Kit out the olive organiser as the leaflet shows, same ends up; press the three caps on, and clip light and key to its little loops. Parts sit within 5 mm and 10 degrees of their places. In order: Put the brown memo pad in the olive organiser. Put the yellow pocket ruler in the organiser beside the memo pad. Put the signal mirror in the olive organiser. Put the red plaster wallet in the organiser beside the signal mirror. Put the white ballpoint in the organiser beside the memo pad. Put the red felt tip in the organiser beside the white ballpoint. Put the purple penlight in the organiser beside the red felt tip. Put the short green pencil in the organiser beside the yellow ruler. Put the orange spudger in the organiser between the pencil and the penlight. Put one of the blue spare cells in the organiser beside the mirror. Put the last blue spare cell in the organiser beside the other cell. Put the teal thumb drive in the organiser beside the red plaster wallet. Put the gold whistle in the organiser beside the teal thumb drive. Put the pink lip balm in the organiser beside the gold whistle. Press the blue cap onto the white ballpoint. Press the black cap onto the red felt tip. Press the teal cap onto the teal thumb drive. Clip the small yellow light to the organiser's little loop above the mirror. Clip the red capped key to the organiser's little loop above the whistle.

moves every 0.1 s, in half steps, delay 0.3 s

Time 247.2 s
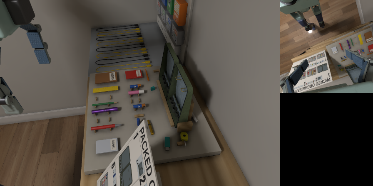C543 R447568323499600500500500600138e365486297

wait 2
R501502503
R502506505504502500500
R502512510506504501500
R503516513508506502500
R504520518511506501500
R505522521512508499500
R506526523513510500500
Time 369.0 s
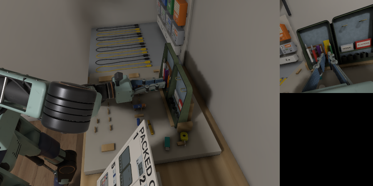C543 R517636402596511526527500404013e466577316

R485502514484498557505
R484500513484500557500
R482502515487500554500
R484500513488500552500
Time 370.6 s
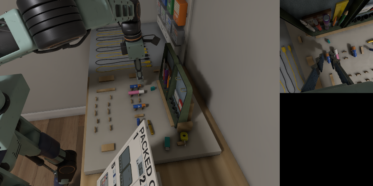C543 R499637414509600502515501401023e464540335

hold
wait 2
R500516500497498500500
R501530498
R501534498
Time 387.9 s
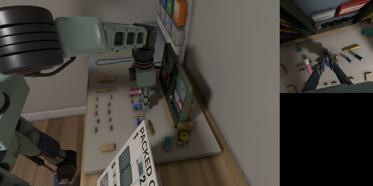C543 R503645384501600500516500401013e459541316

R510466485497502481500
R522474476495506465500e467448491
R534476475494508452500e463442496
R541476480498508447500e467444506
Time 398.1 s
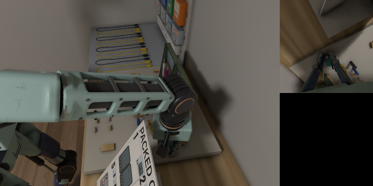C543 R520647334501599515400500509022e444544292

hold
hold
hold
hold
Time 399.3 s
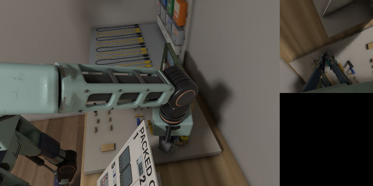C543 R520642334500599512400501497011e444542294

R497476525479454478500
R498480523477456474500
R501484523476458471500e481454521
R503484524476460468500e480454525
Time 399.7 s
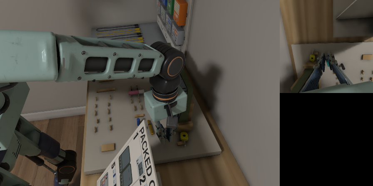C543 R518635340511599496411508455011e442531299

R504486522475462466500e484456530
R504490522474464464500e490464532
R503490524473466462500e499478529
R504492525473468462500e509496521
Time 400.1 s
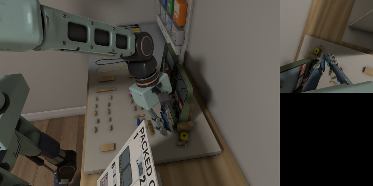C543 R519631345536592485432515428011e438521305

R507492525473468462500e522514510
R509492526473468459500e533532506
R509492529474468457500
R510492531474468457500
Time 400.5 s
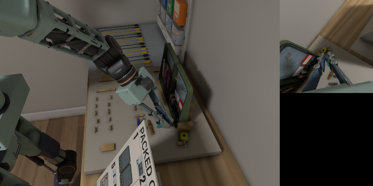C543 R519630350561577481454514412011e439518309

R510494531473468459500
R509496533473468459500
R509496533474468460500
R508496530476468464500
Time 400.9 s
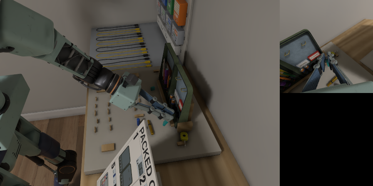C543 R520628356585550486480505402011e447527310

R507496525480470469500
R506496516487478476500
R505498511493486485500
R504500505496494492500
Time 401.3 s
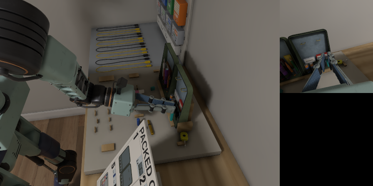C543 R522628363598522501504489401011e456539313

R505500503
hold
hold
hold
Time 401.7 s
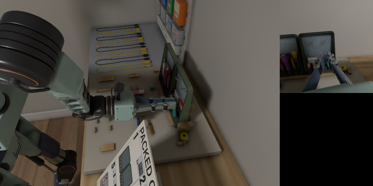C543 R523627365599510511513481403011e459544314

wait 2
R508504499
R517506497501500498500
R519508497503498500500
R519508497
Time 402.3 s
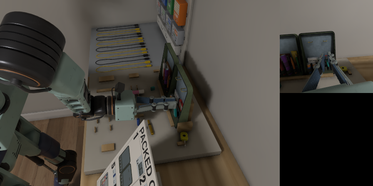C543 R524627365599510511513481403011e459545314

R512510496
R504510498
R501508498
R500506500
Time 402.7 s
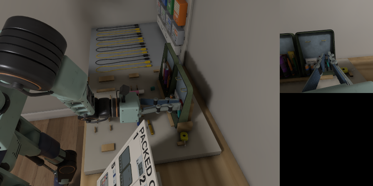C543 R527629365599509512514482403011e459546313

hold
R499500504
R499500504
hold
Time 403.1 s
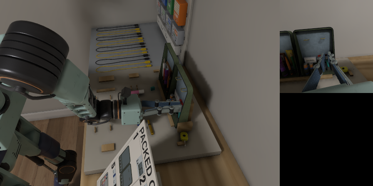C543 R528631364599509512514482403011e460548313

R499504502502500501500
R500506500503500502500
R501508498508500506500
R501506496511498508500
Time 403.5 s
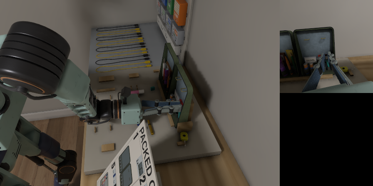C543 R528631365599509512513481403011e460548314

R501504496
R501502498503500502500
R500502500
R500502500500500500500
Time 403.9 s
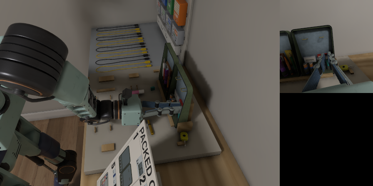C543 R528632364598512513514487402011e459547312

hold
R500502500502500501500
R503512495510500507500
R504522491516500511500
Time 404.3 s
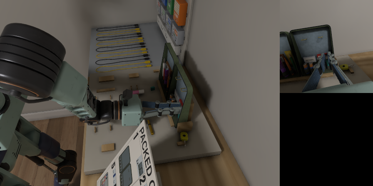C543 R528632364598512513514488402011e459547311

R503520492512500511500
R502508497504500505510
R500500500500500500505
hold
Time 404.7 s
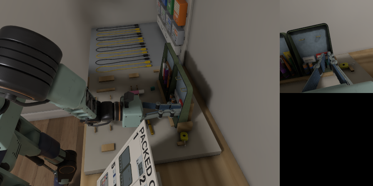C543 R529634363598515514515495401011e458548309

hold
hold
hold
hold
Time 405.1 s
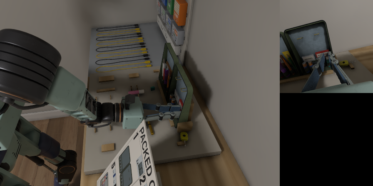C543 R529635363598517514515497401016e457548308

hold
hold
hold
hold
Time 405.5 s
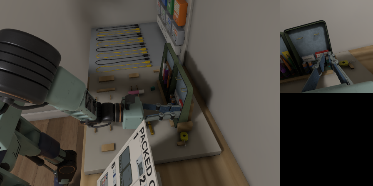C543 R529635363598517514515497401016e457548308

hold
hold
hold
hold
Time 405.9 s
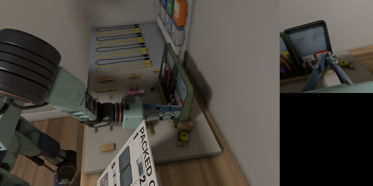C543 R529635363598517514515497401016e457548308

hold
hold
hold
hold
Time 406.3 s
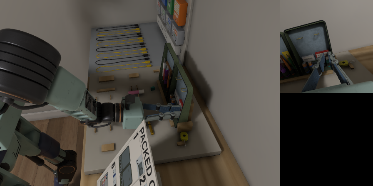C543 R529635363598517514515497401016e457548308

hold
hold
hold
hold
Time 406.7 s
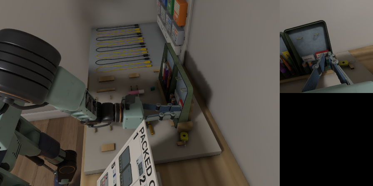C543 R529635363598517514515497401016e457548308

hold
R498498499
R482496497
R466494496499498502500
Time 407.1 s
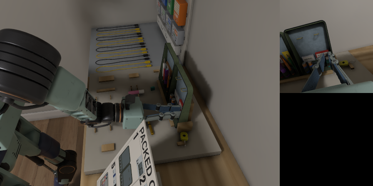C543 R529635363598517514515497401016e457548308

R460502501497488508500e486474495
R464512509492478514503
R471516517484468523503
R475514519477462530500
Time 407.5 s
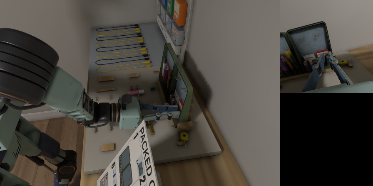C543 R525634362597517515515497401016e456547307

R479506517471458531500
R482504512468458529500
R485500507466460528500
R485498507464460526500e449444506
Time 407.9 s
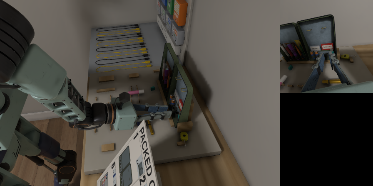C543 R518637365588535532537490408019e450533308

R487498505462462527500e453466484
R487498501460464526503e463480479
R487496501458464525500
R486496500458466525500
